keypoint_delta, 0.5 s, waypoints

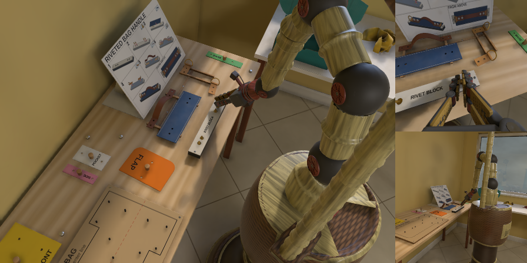R 163 1116 955, -49 78 38, 61 0 79, 4. Base. Camera 1172, 5 81 58, 100 -7 0

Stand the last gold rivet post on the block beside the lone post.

R506510494492487514487487507 B500500500
